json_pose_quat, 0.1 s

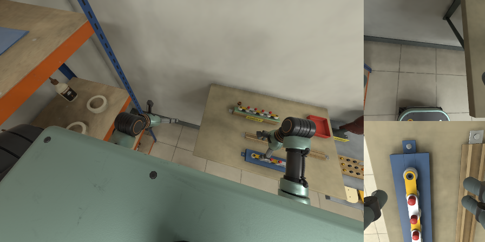R 414 -307 972, 0 0 -100, 100 0 0, 85, tips 0 -51 146, 12 51 147, -12 51 147. L 394 204 1040, 60 -17 -78, -2 -98 20, 126, tips 0 75 145, 12 -74 147, -12 -74 147. Base. Camera 114 18 1633, 44 13 -89, 29 -96 0
{"right": {"position": [0.414, -0.307, 0.972], "rotation": [0.000, -0.707, -0.707, 0.000], "gripper": 0.085, "thumb": [0.000, -0.051, 0.146], "index": [0.012, 0.051, 0.147], "middle": [-0.012, 0.051, 0.147]}, "left": {"position": [0.394, 0.204, 1.040], "rotation": [0.099, 0.944, 0.023, 0.315], "gripper": 0.126, "thumb": [0.000, 0.075, 0.145], "index": [0.012, -0.074, 0.147], "middle": [-0.012, -0.074, 0.147]}, "base": [0.000, 0.000, 0.000]}

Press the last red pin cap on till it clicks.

{"right": {"position": [0.381, -0.320, 1.007], "rotation": [0.002, -0.707, -0.707, 0.000], "gripper": 0.086, "thumb": [0.000, -0.052, 0.146], "index": [0.012, 0.052, 0.147]}, "left": {"position": [0.393, 0.204, 1.041], "rotation": [0.099, 0.943, 0.023, 0.316]}}
